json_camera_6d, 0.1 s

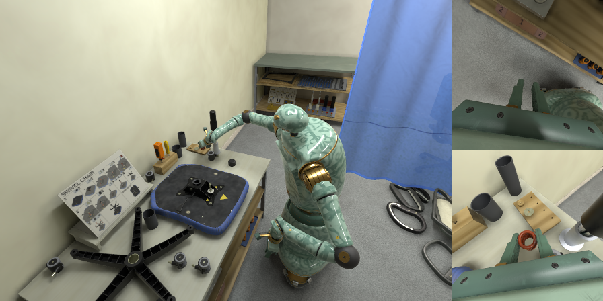R -177 -33 1819, -40 28 87, 79 -37 48, 32. L 208 520 1247, -17 81 55, 13 -54 83, 18. Base. Camera 1745, -5 -82 -57
{"right": {"position": [-0.177, -0.033, 1.819], "rotation": [-0.457, -0.887, 0.073, 0.794, -0.369, 0.483], "gripper": 0.032}, "left": {"position": [0.208, 0.520, 1.247], "rotation": [-0.975, -0.219, 0.016, 0.135, -0.537, 0.833], "gripper": 0.018}, "base": [0.000, 0.000, 0.000]}

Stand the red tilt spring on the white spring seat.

{"right": {"position": [-0.170, -0.009, 1.759], "rotation": [-0.600, -0.799, -0.040, 0.589, -0.475, 0.653], "gripper": 0.030}, "left": {"position": [0.208, 0.520, 1.247], "rotation": [-0.976, -0.219, 0.016, 0.135, -0.537, 0.833], "gripper": 0.018}, "base": [0.000, 0.000, 0.000]}
